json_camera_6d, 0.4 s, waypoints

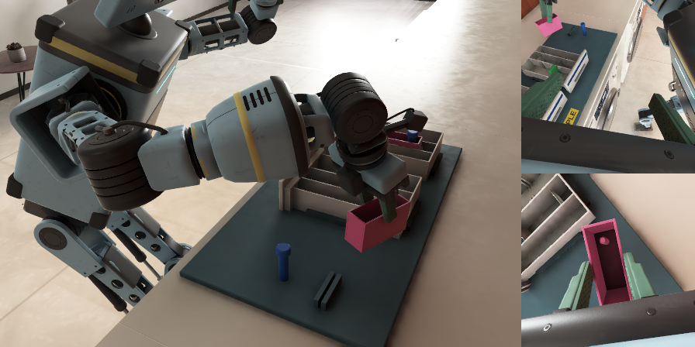R 185 51 742, 33 65 69, 55 46 -70, 39. L -12 -396 1085, -12 91 -41, -92 5 38, 110. Base. Camera 593, -3 -84 -54
{"right": {"position": [0.185, 0.051, 0.742], "rotation": [0.770, -0.604, 0.206, 0.549, 0.461, -0.698], "gripper": 0.039}, "left": {"position": [-0.012, -0.396, 1.085], "rotation": [-0.364, -0.419, -0.832, -0.924, 0.050, 0.379], "gripper": 0.110}, "base": [0.000, 0.000, 0.000]}

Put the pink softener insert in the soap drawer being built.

{"right": {"position": [0.193, 0.010, 0.802], "rotation": [0.916, -0.329, -0.228, 0.015, 0.598, -0.801], "gripper": 0.035}, "left": {"position": [-0.011, -0.396, 1.086], "rotation": [-0.364, -0.419, -0.832, -0.924, 0.050, 0.379], "gripper": 0.110}, "base": [0.000, 0.000, 0.000]}
